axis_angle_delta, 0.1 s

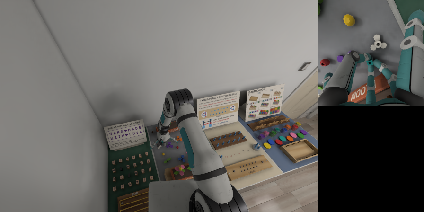R 551 121 16, 0 0 -100, 99 17 0, 14, tips 0 -15 146, 110 -36 132, 9 11 146, -9 12 147, -111 -36 130. Base. Camera 24 184 1009, 69 -4 -73, -5 -100 0

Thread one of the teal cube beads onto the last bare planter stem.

position: 0.0 0.0 0.0; gripper: 0.0; thumb: 0.0 0.3 -0.1; index: -0.4 0.1 0.3; middle: -0.1 -0.2 -0.1; ring: 0.2 -0.3 -0.2; little: 0.6 0.2 0.5
